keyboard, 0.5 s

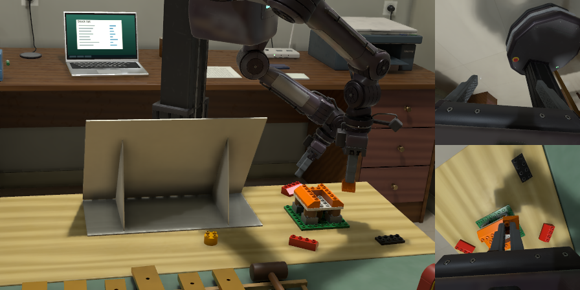R 359 597 1472, 0 100 0, -15 0 -99, 8. L 335 829 2084, -50 87 -1, -17 -10 -98, 110. Base. Camera 1472, 2 34 94, 100 -6 0

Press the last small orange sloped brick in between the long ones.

R> a52 f13 w9 q20 x8
